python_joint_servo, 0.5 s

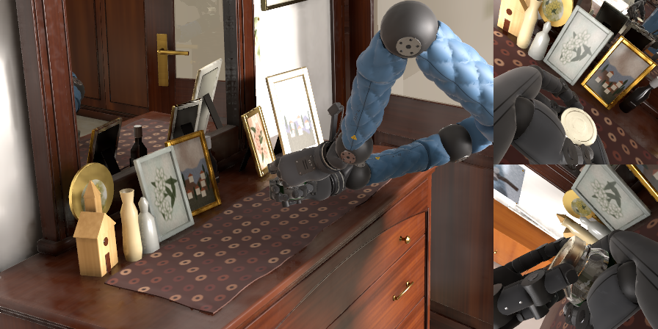R joints 64 -10 -76 60 -61 2 -151, 531 308 111, -24 97 4, 97 25 -7, 15, tips 14 30 120, 26 71 123, 6 53 118, -14 43 56. L joints -22 144 -2 131 163 35 53, 541 270 149, 51 -72 -46, -74 -65 19, 24, tips 15 -20 123, 26 -77 124, 6 -44 66, -13 -41 58. Torso joints 344. Camera -296 1724 688, 52 -80 -30, -84 -53 -5
right.servo_j([1.124, -0.171, -1.319, 1.046, -1.068, 0.031, -2.627])
right.gripper.move(0.015)
right.move_thumb(0.014, 0.030, 0.120)
right.move_index(0.026, 0.071, 0.123)
right.move_middle(0.006, 0.053, 0.118)
right.move_ring(-0.014, 0.043, 0.056)
left.servo_j([-0.385, 2.511, -0.027, 2.287, 2.852, 0.602, 0.917])
left.gripper.move(0.024)
left.move_thumb(0.015, -0.020, 0.123)
left.move_index(0.026, -0.077, 0.124)
left.move_middle(0.006, -0.044, 0.066)
left.move_ring(-0.013, -0.041, 0.058)
torso.move(0.344)

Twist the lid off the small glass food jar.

right.servo_j([1.135, -0.166, -1.335, 1.053, -1.061, 0.023, -2.616])
right.gripper.move(0.000)
right.move_thumb(0.020, 0.071, 0.100)
right.move_index(0.025, 0.061, 0.122)
right.move_middle(0.006, 0.039, 0.112)
right.move_ring(-0.014, 0.043, 0.057)
left.servo_j([-0.394, 2.511, -0.021, 2.279, 2.847, 0.610, 0.913])
left.gripper.move(0.009)
left.move_thumb(0.025, -0.071, 0.099)
left.move_index(0.021, -0.022, 0.094)
left.move_middle(0.006, -0.045, 0.064)
